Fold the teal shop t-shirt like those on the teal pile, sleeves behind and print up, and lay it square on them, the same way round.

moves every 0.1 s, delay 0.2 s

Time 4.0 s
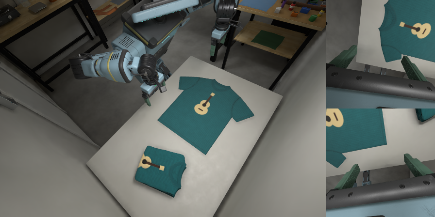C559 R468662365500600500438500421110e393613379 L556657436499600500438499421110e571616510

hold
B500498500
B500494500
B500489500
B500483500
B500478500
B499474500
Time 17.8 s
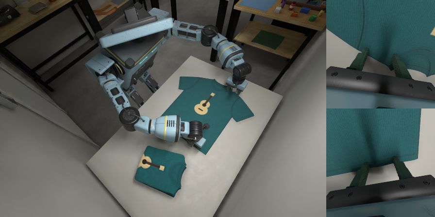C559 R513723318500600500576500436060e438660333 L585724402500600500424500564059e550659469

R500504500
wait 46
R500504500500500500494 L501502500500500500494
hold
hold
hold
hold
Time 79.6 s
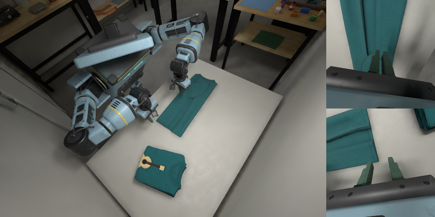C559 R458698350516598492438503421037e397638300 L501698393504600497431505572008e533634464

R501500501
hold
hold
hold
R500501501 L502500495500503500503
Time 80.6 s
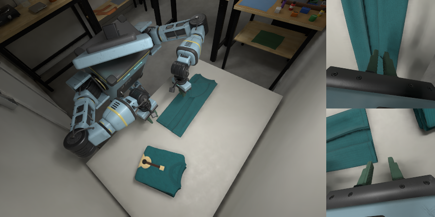C559 R458699350516598492438503421037e396639299 L503698388504600498438504579017e532635460

R501505502 L505500481501512500500
R501505502 L505500480501513500505
R501505502 L505501479501514500500
R502505503501500500500 L504501478502514500505
R502506503 L502501478502514500500
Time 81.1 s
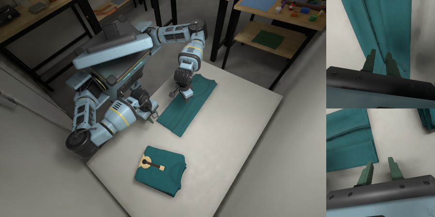C559 R459701351516599493438504422037e398640299 L506698377503600499458502591026e530637451

R502506503 L500501478501515500505e491501479
R502506503 L499501479501516500500e490500479
R502506503501500500500 L497501479502516500500
R502506502 L495502480502515500500
R502506502 L493502481501515500500
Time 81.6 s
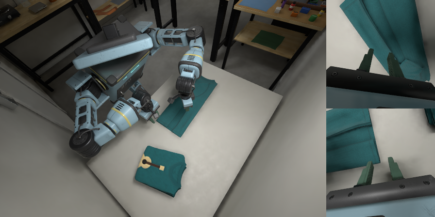C559 R460705353515599494438505422037e400642300 L506698366502600502485498599036e526639440

R501506503 L492504481501516500500
R501506503 L491505481501515500503
R502506503501500500500 L490507481501515500500
R502506503 L491509482501514500500
R502506502 L491511483501514500500
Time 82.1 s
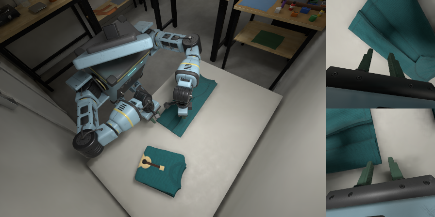C559 R461708354515599495438505422037e402644300 L502700355503600504515496599039e519642429

R501506502 L490511483501514500500e485505482
R501505503501500500500 L489511483500513500500
R501505503 L489511484500512500500
R502505502 L490512485501511500500
R502504502 L491511486501511500500
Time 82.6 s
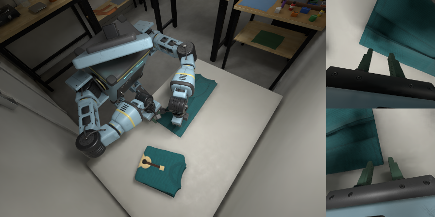C559 R462711356515599496438506422037e403646300 L496706345504600505540494592039e512645419

R501504502 L491511487500510500500
R500504502 L492509488500509500500
R501503502501500500500 L492508489501508500500
R501502501 L493508491501507500500
L496505495
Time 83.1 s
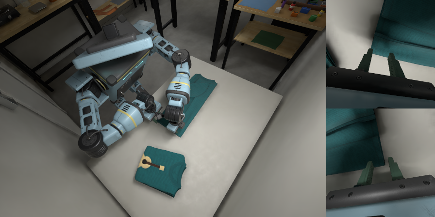C559 R462713357515599496438507422037e405648301 L491712338504600506557493582039e504650411

R500501500
hold
R500500500
R500500500
R500502501 L501503499
R500505503 L501506498
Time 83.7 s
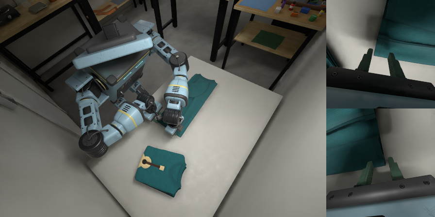C559 R462714357515599497438507422037e405648300 L490714336505600506560493579039e501652409

R500508503500500501500 L501509497
R500509503e505502502 L501510497
R500510503501500501500e503503501 L500511498
R501511502e503505501 L500511499
R500512501 L500512499
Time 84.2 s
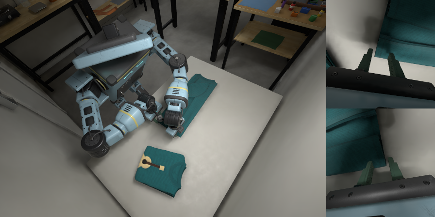C559 R462717358514599497438507422037e407649301 L491717335504600506560493579039e500654408

R500511501 L500511500
R500509500 L500508500
R500508500 L500507500
R500505500 L500505500
hold
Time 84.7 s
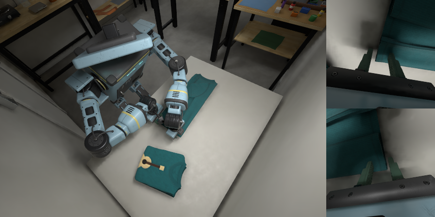C559 R463723359514599498438507422037e408653301 L490723335505600506560493579039e499658407

hold
hold
R500502500500500501497 L501501501500500500495
R501502501500500501492 L501501501500500500491
L502502501
R500503501500500500496 L501502501499500501496
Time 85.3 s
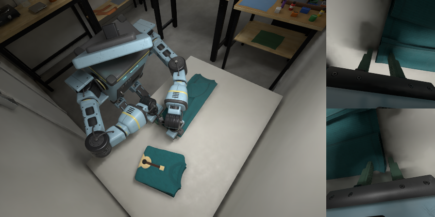C559 R463724359514599498438507422035e408653301 L490724335505600506560492579038e499658407

R501503501 L502502502
R501504501500500500496 L502503502500500500496
R501504501
R501504501499500501496 L501503501500500500495
hold
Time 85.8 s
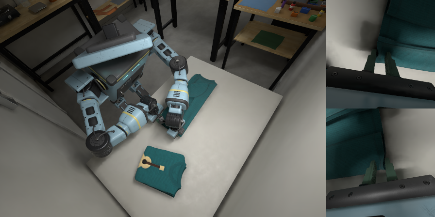C559 R463724360515599498438508422022e409654302 L491724336504600505560493580022e500658408

R501504501500500501495 L502503502500500500495
R501504501 L502503502
R501504501500500500497 L502503501500500500497
L502503501e502498502
R501504501500500501497 L502503502500500501497e503498502
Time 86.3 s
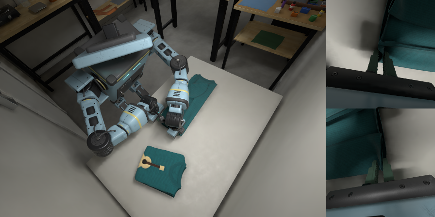C559 R464723361514599498438507422013e410654302 L492724337505600505560493579013e501658409

R501504502 L502503502
R501504502 L502503501
R501504502 L502503502
hold
R501504501 L502503501
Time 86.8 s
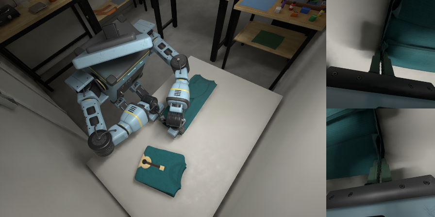C559 R465723361514599498438507422006e411654303 L492724337504600505560493580006e502657409

hold
hold
R500500501499500501500 L502499501500500500500
R501496501498500501500 L502495502499500501500
R502492502498500501495 L502491502498500501500
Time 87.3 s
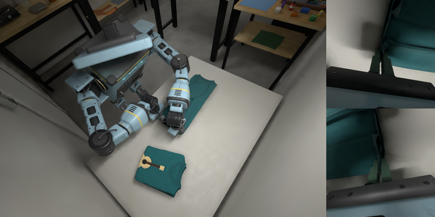C559 R465723362514599498438507422006e411654303 L492723338504600505560493579006e502657410

R501488502498500501500 L502487502498500501500
R501485501498500501500 L502486502498500501500
R502485502497500501500e508486506 L502485502498500502500
R503484503497500501500e509483507 L503484503498500502500
R503483504497500502500e508487505 L503483504498500502500
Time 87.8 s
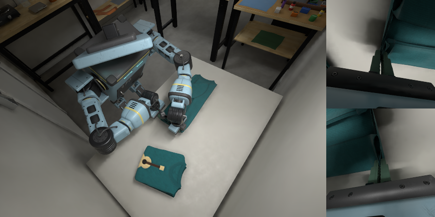C559 R465718362512599494438503422004e414650304 L494718339502600502560497580005e506654413

R503482504497500502500e509489507 L503483505497500503500e511491509
R504481505497500503500e511487508 L504481505497500503500
R505481506497500503500 L506481506497500502500
R505483507497500503500 L505484507498500502500
R506482507497500502500 L506482507497500502500
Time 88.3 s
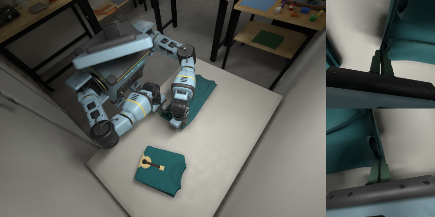C559 R467708365508599488438496422004e419643308 L495708341498600497561504580005e511649418

R506482508497500502500 L506482507497500503500
R507483509497500502500 L506483508497500503500
R507484508497500503500 L506484508497500502500
R506486508497500503500 L507486508497500502500
R506487508497500502500 L507486508497500503500
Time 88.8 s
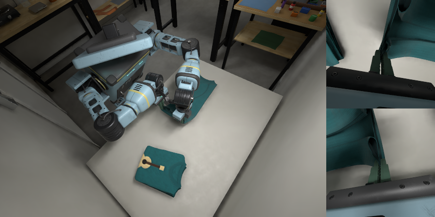C559 R471698369504598483438489422004e425636314 L499698345493599491560511579005e517645425

R506488508497500502500 L506488508498500503500
R506488508498500502500e509489513 L506489507498500502500
R506490507498500502500 L506490507498500502500
R505492507498500502500 L505491507498500502500e506494511
R505493506498500501500 L505493506498500501500
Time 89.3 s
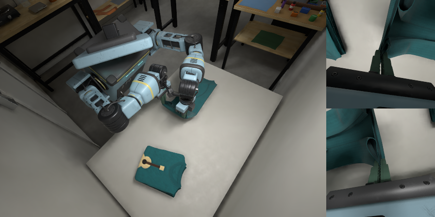C559 R474691373500598478439483423004e431631321 L502691350489598486560518578005e522643432

R504494505498500501500 L504494505
R502497503 L502497503499500501500
hold
hold
R500500499
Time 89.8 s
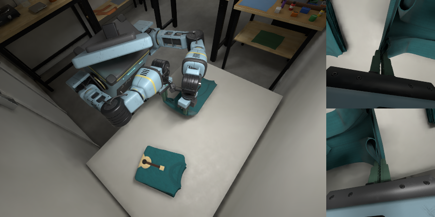C559 R476688376498597475439479423004e434628326 L504688352487598483559521578005e525642437

hold
hold
B500501500
B500504500
B500509500
B500513500
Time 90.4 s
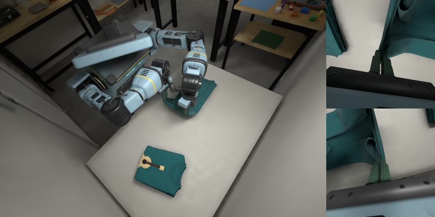C559 R476688376498597475439479423004e434628326 L504688352487598483559521578005e525642437

B500517500
B500521500
B500525500
B500528499
B500531499
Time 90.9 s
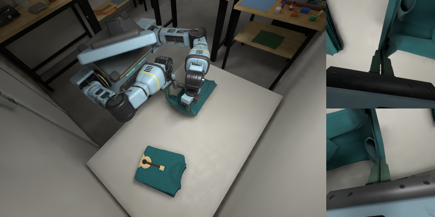C559 R481688382498597475439480423004e439628332 L509688358487598484559521578005e530642443

B500533500
B500535500
B500537500
B500537499
B500537499
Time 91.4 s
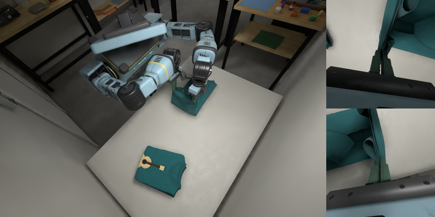C559 R491688395498597475439479424004e449628345 L519688372487598484559521578005e540642456

B500537500
B500536500
B500535500
B500533499
B500531499
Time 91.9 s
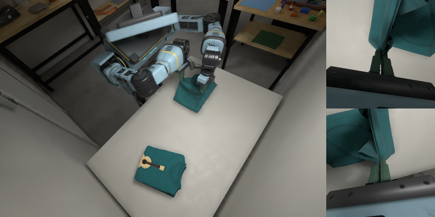C559 R504688411498597475439479424004e462628361 L532688388487598483559521578005e553642472

B500528500
B500524500
B500521500
B500517500
B500513500
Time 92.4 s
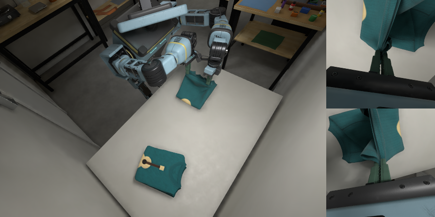C559 R514688424498597475439479424004e472628374 L542688400487598483559521578005e563642485

B500509500
B500505500
hold
hold
hold
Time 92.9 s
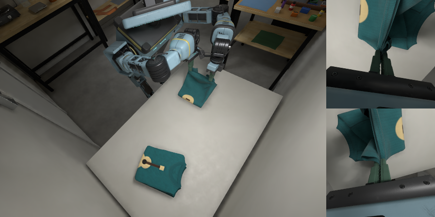C559 R518688429498597475439479424004e476628379 L546688405487598483559521578005e567642490

hold
hold
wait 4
Re501508497
Re505519497
Re505525495
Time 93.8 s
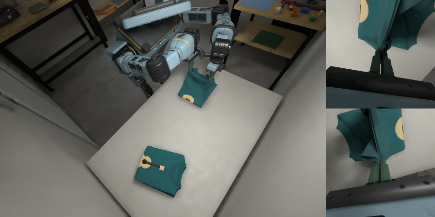C559 R518688429498597475439479424004e476628379 L546688405487598483560521578005e567642490

Re506527497
Re506526498
R501502502 L501501502
R502505503499500501500 L502504504499500501500
R503506505498500501500 L503507505
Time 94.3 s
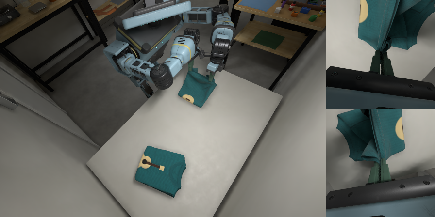C559 R518688429498597476439480424004e478641377 L546688405487598483560521578005e567642490

R503508506498500501500e507499509 L504509506499500501500
R503509506498500502500e507499509 L504509507498500501500
R504509506 L504509507498500501500
R504511507498499502500 L505511507498500502500
R505511508 L505512508498500502500
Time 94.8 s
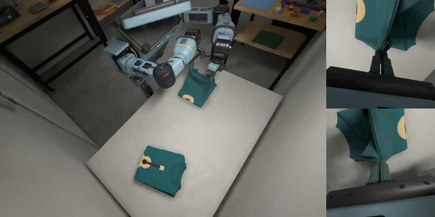C559 R520692432496596473439476424004e482642381 L548691408485597481559524577005e570644494

R505512509498500502500 L506512509498500502500
R505513508497500502500 L506512508498500502500
R506513508497500502500 L506513508498500502500
R506513508498500502500 L506514508498500502500
R505514507498500502500 L506514508498500502500
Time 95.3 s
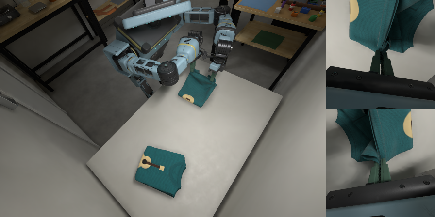C559 R522698436493595469440471425004e486645387 L551698412482596478558529576005e573650501

R505514507497500502500 L506514508497500502500
R506513507497500502500 L506514507497500502500e504507513
R506513507498500502500 L506514507498500502500
R505514507498500502500 L505513507498500502500
R504513506498499501500 L504513507498500502500
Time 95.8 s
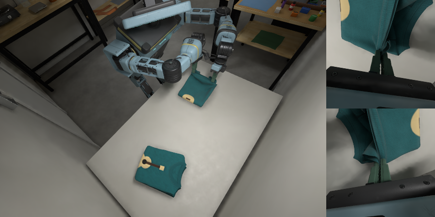C559 R526705440489593465442465427004e491649394 L554706417479594473557534575005e576655508

R504512506497499501500 L505512506497500501500
R504511506498500502500 L504512505498500501500
R504510505498500502500 L503511505498500502500
R503510504498500501500 L504509504
R503509504498500501500e504500510 L503508504499500501500
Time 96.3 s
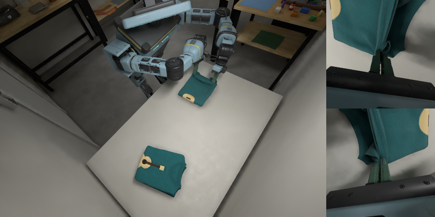C559 R528712443487591461443461428004e494653400 L557713420476592469556539573005e577660514

R502507504e504496510 L502507503499500501500
R502504502e502498505 L502505502499500501500
R501502501500500500500e500499501 L501502501
L500501500
hold
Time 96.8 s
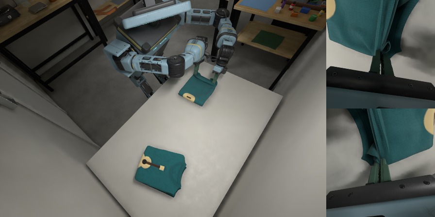C559 R530717445485590459444458429004e496653405 L558717422474591467555542572005e577663517

hold
hold
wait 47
R501500501500500500510 L501500502500500499507
R503500503501500499519 L503500503501500499517
R504500505503500498500 L505500505503500498500
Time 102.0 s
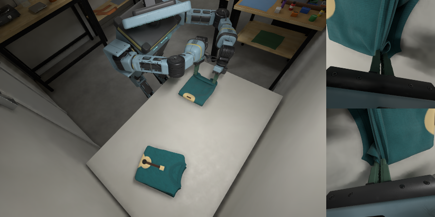C559 R530717445485590459444458429004e496653405 L558717422474591467555542572005e577663517

R505500506504500497507 L505500506504500497506
R506500507504500497500 L506500508504500496500
R507499509505500496500 L507500509505500496500
R508499510506500495500 L508499509506500495500
R508499509507500494500 L507499509507500495500e500488496
